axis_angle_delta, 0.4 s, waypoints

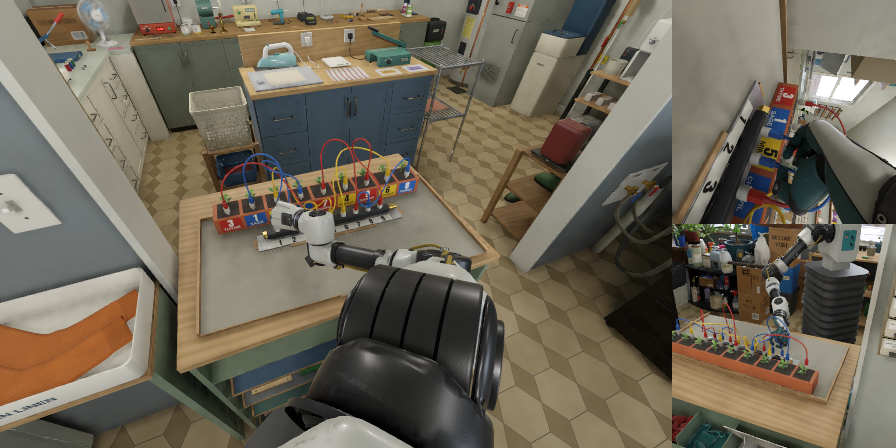R 442 -595 91, 37 -75 -54, 91 42 4, 3, tips 18 34 106, 18 60 107, 6 43 74, -10 40 66, -21 39 60. Base. Head -64 45. Camera 26 -79 704, 31 -63 -71, -90 -44 0

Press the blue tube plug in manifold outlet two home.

position: 0.2 -0.6 -0.2; rotation: -0.63 0.25 -0.74 0.2; gripper: 0.3; thumb: 0.0 -0.1 -0.1; index: 0.0 0.0 0.1; middle: 0.0 0.0 0.0; ring: 0.0 0.0 0.0; little: 0.0 0.0 0.0
